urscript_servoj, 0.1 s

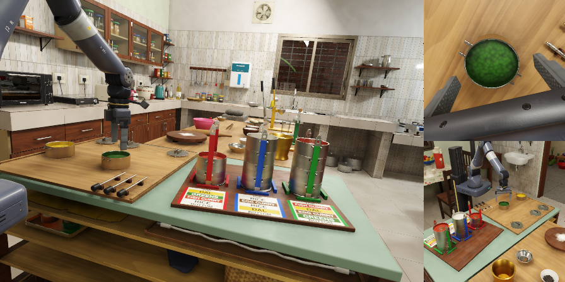R joints 19 41 86 0 53 34, 502 -149 98, 0 0 -100, -80 -60 0, 110. Torso joints 497. Base. Camera -318 -499 316, 98 3 -22, 5 -99 9
servoj([0.3264, 0.7141, 1.4983, -0.0007, 0.9334, 0.5955])
rq_move(0)
set_torso([0.497])
set_base([0.000, 0.000, 0.0000])

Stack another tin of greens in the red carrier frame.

servoj([0.3086, 0.7324, 1.5121, -0.0017, 0.8993, 0.6200])
set_base([0.000, 0.000, 0.0001])
